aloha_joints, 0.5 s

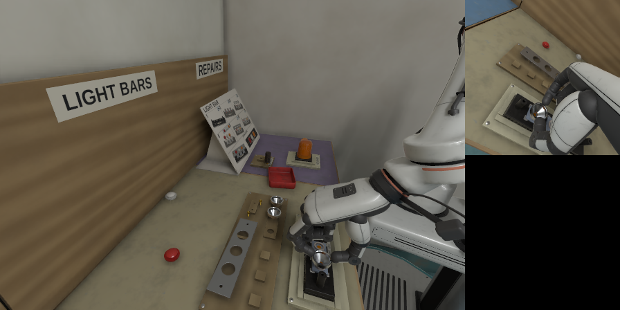R joints -79 4 120 -61 55 79, 264 476 59, -1 1 -100, 96 26 0, 17, tips 24 39 154, 25 91 157, 9 63 90, -14 61 80, -31 59 72. Torso joints 380. Base. Camera 239 851 471, 50 -74 -45, -83 -56 0
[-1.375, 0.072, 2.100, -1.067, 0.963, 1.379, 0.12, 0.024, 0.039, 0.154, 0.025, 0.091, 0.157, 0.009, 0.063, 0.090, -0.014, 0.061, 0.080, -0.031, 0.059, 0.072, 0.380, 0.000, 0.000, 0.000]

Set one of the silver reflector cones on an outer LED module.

[-1.375, 0.075, 2.100, -1.069, 0.961, 1.384, 0.12, 0.024, 0.038, 0.154, 0.024, 0.092, 0.157, 0.009, 0.063, 0.090, -0.014, 0.061, 0.080, -0.031, 0.060, 0.073, 0.380, 0.000, 0.000, 0.000]
